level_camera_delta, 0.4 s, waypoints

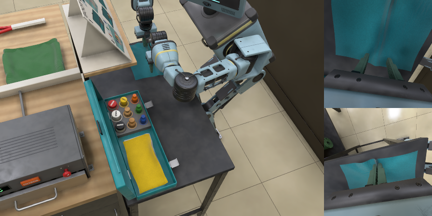R -34 1265 1275, 0 100 -1, 94 1 35, 2. L 31 1254 1089, -1 100 0, 94 1 33, 50. Base. Camera 1278, 4 83 56, 100 -5 0

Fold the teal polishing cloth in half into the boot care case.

R500501500501500500501 L500509500500500499500 B500501500
